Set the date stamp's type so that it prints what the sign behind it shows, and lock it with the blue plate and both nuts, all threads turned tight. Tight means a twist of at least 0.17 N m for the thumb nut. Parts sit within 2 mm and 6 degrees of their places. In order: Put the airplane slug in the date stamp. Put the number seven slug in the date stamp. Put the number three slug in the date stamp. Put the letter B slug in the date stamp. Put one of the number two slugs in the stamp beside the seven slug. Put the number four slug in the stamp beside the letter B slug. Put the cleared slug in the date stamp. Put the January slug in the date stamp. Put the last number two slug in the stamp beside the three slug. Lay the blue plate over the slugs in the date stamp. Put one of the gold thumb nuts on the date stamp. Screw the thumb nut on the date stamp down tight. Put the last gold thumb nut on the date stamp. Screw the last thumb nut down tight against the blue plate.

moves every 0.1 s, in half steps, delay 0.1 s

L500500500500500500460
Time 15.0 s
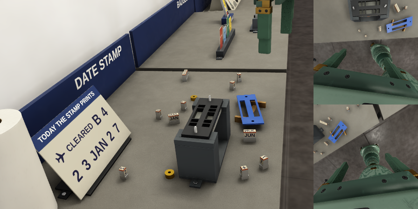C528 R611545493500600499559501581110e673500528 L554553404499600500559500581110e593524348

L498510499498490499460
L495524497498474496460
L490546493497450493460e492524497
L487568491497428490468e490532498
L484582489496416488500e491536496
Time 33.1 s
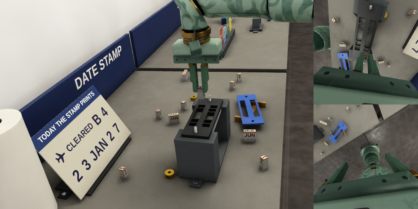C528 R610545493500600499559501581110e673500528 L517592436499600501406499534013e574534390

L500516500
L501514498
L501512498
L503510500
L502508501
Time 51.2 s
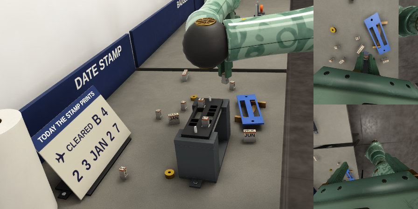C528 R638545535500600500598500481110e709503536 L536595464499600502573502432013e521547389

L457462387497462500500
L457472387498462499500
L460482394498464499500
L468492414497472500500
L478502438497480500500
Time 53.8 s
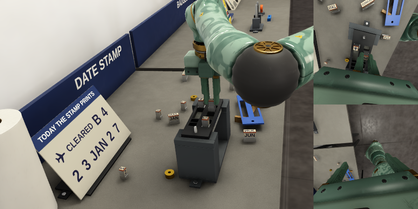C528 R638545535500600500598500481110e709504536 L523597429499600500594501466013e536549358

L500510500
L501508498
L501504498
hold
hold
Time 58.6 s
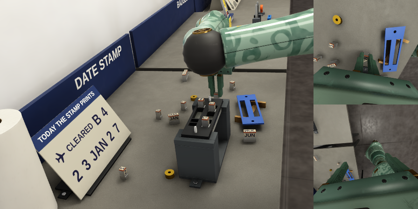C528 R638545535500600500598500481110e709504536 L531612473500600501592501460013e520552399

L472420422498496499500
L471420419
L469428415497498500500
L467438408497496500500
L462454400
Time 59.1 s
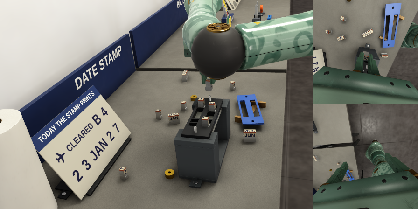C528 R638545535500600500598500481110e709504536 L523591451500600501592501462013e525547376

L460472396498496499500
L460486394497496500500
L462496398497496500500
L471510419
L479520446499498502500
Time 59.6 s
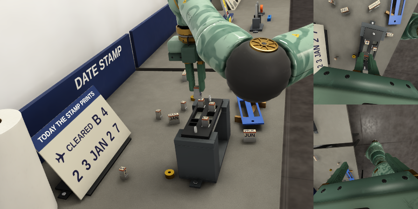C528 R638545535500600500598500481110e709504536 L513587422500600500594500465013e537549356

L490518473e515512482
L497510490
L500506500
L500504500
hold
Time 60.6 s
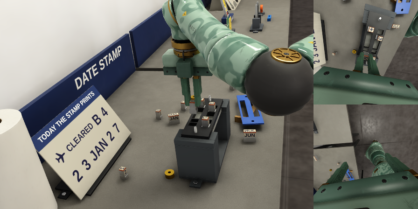C528 R638545535500600500598500481110e709504536 L511592419500600500594500467013e539551353

L500518500
L500514500
L501512498
L501510498
L500510500
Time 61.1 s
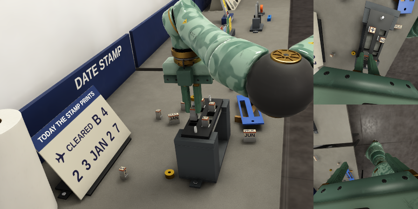C528 R638545535500600500598500481110e709504536 L511596419500600500594500467013e540551353

L502510501
L500510500
L501510498
L501508498
L500504500
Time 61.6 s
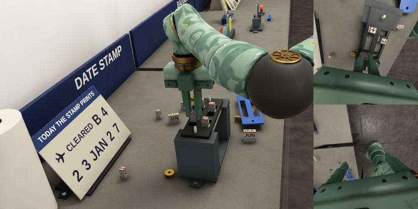C528 R638545535500600500598500481110e709504536 L511599419500600501594500467013e540551353

hold
hold
L500502500500500500510
L500502500500500500505
hold
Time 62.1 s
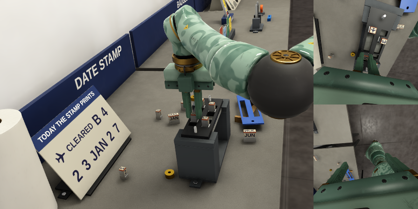C528 R638545535500600500598500481110e709504536 L511599419500600500594500467018e540551353

hold
L501494498
L501478498
L497460500500500500508
L482452497
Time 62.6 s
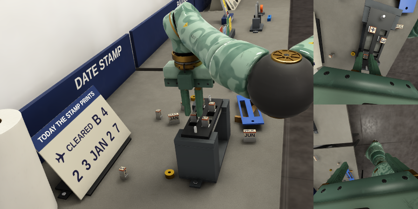C528 R638545535500600500598500481110e709504536 L511595419500600500594500467020e540551353

L464460492500502500500
L443496487500504500500
L424532483500506500500
L412556482500506500500
L409566480499506502500
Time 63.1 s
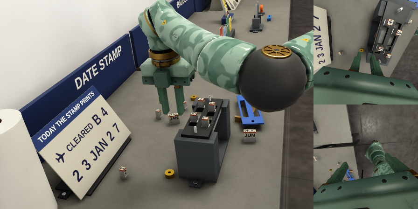C528 R638545535500600500598500481110e709504536 L492599415501600500593499463026e536550357

L406568478500506503500
L406568478500506503500
L409566480500506503500
L413564481499506504500e468498556
L431552483499506504500e473498549
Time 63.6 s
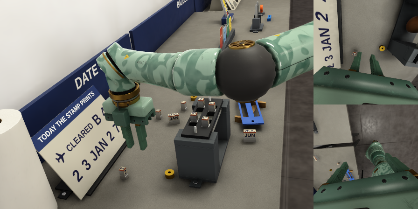C528 R638545535500600500598500481110e709504536 L468616410501600500591499458026e528550369

L452540488e480500539
L477524494e489500519
L494512498
hold
L501502498
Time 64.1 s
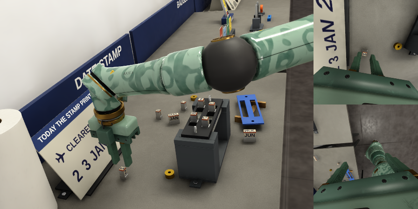C528 R638545535500600500598500481110e709504536 L463621409500600500590500457026e526550375

hold
L500500500
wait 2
L497514500
L493528503
L494526501
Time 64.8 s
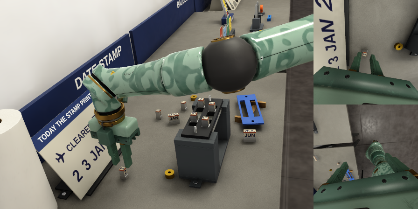C528 R638545535500600500598500481110e709504536 L463623409500600500590500457026e525551377

L499516502
L501508498
L501504498500500500481
L501502498
hold
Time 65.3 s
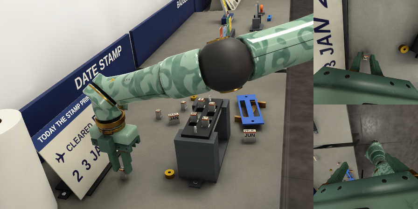C528 R638545535500600500598500481110e709504536 L462627409500600500590500457013e524551378

hold
L503498500
L512482501
L524462504
L549442507500498500500
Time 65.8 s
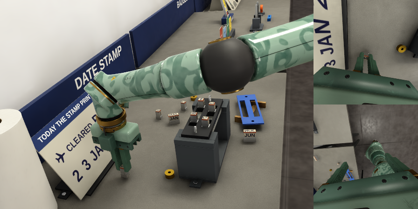C528 R638545535500600500598500481110e709504536 L465623410500600500590500457013e526551374

L570428508501496498500
L582422509501494498500
L588420510
L590420512500496497500
L590420512500494497500
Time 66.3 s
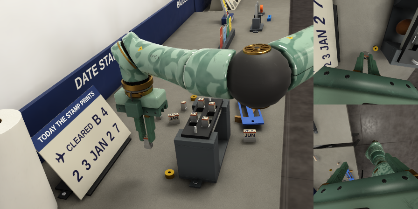C528 R638545535500600500598500481110e709504536 L486603412499600501592502460013e535551358

L587426512e520504475
L587432512500496497500e517504480
L594450512500494497500
L601470512500494497500
L586494509500496497500
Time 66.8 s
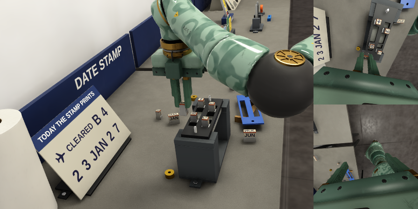C528 R638545535500600500598500481110e709503536 L513587416498600501594502466013e541551352

L559510507
L531514505
L510512502
L501508498
L501504498500498500500
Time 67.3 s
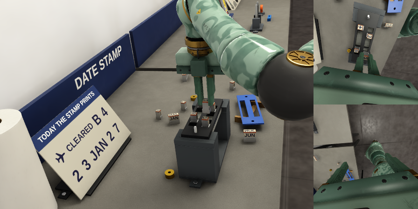C528 R638545535500600500598500481110e709503536 L518590417500600500594501466013e543551350

hold
hold
L500500500
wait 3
L500506500501502498500
L500514497
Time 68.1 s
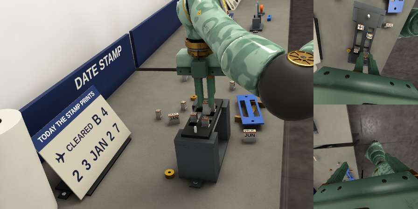C528 R638545535500600500598500481110e709503536 L518592416500600501594500466013e543551350

L500516497
L501514498
L500512500e497508500
L500510500e499510502
L500510500
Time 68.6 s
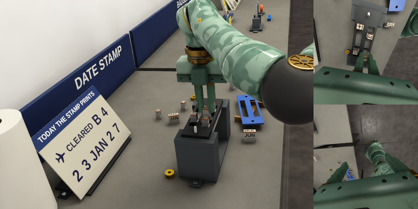C528 R638545535500600500598500481110e709504536 L518595416500600501594500466013e544553349

L500510500
L503510500
L503510500
L500510500
L500508500
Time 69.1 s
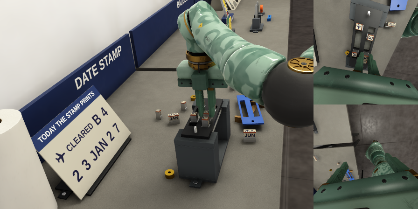C528 R638545535500600500598500481110e709504536 L518598416500600501594500466013e544553349

L500504500
hold
hold
L501500498498500499510
L501500498498500499505
hold
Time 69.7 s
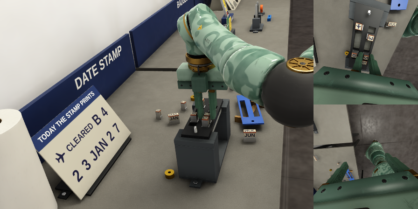C528 R638545535500600500598500481110e709504536 L518599416501600500594499466018e544553349

hold
L500496500
L500478500
L502458504500500500508
L508446520500502500500
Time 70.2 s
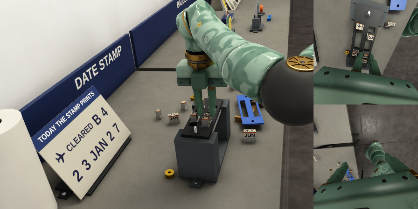C528 R638545535500600500598500481110e709504536 L518594417501600500594500466026e543552349

L514448539500506500500
L523474568500510500500
L530506589500512500500
L535526600500512500500
L535534603500512500500
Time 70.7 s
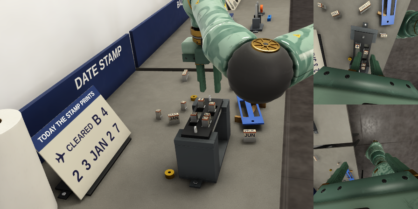C528 R638545535500600500598500481110e709504536 L526591438500600500590499457026e531548365

L537536604500514500500
L537538604503514500500e459492601
L535538603503514500500
L535536603502512501500
L535540603502512501500
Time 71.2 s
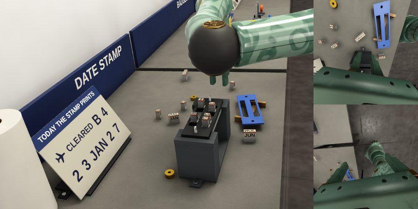C528 R638545535500600500598500481110e709504536 L535601467500600499584499446026e520547393

L535540603502514501500
L535538603502514501500
L535538603502514501500
L535538603503514500500
L534538605503512500500
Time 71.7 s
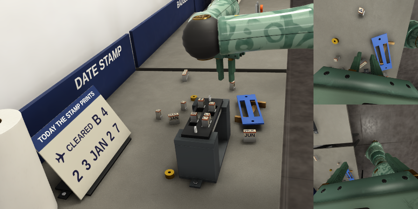C528 R638545535500600500598500481110e709504536 L544611492501600499577499436026e521552423

L534538602503512502500
L531538595503512502500
L523530575502510501500
L514524549502508501500
L506516523
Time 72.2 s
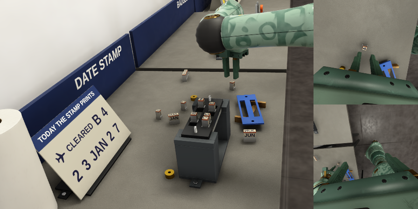C528 R638545535500600500598500481110e709504536 L551620514500600499571499429026e530558445

L500510507
L497504500
L498502499
hold
hold
hold
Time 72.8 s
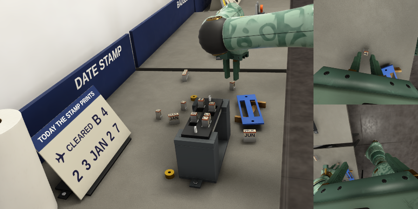C528 R638545535500600500598500481110e709504536 L551621515500600500570500429026e531560445

hold
hold
L500500497
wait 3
L502514501
L503526502503500500500
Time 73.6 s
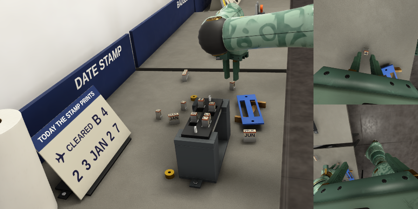C528 R638545535500600500598500481110e709504536 L551623515500600500570500429026e531560445

L503526500
L501516498
L500508500
L500506500500500500481
L501502498
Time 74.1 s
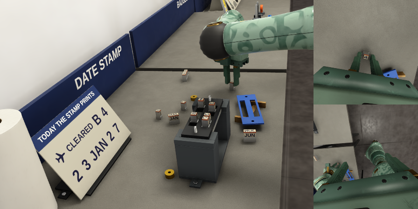C528 R638545535500600500598500481110e709504536 L551627515500600501570501429013e531563445

hold
hold
L500496497
L495482487500498500500
L487466469500496500500
L475452438498492499500
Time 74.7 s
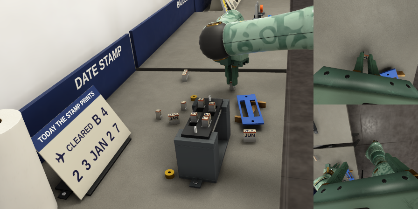C528 R638545535500600500598500481110e709504536 L550623512500600501572501430013e529561442

L464446416498490499500
L458442400498488499500
L458444397498486499500
L456444396498486499500
L456444396498488499500
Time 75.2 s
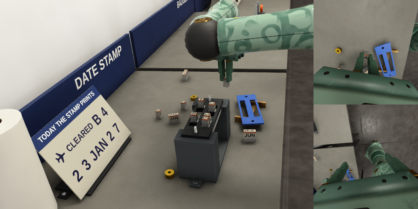C528 R638545535500600500598500481110e709504536 L539609486500600502579501439013e520552415

L456444396498488499500
L456444396498486499500
L456444396498486499500
L458444397497486500500
L455450393497486500500
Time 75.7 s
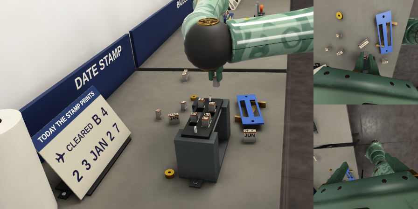C528 R638545535500600500598500481110e709504536 L529595461500600502585501448013e522546385

L454458392498486499500
L452470388498486499500
L450480387498486499500
L451490385497486500500
L453496389497486500500e551518428
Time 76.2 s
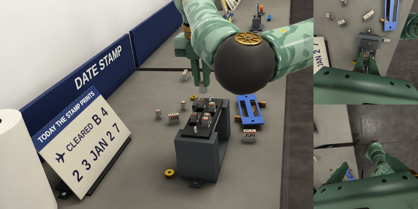C528 R638545535500600500598500481110e709504536 L516587431501600502591500459013e534549360

L463506410498488499500e540518447
L472514439500492500500e530514465
L486514468e515508482
L497510490
L500506500
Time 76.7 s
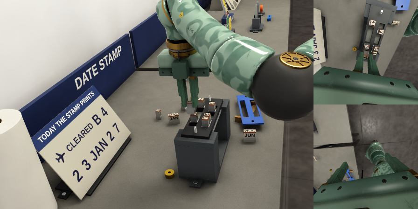C528 R638545535500600500598500481110e709504536 L509589414501600501594500466013e541552351

L500504500
hold
hold
L500500500
hold
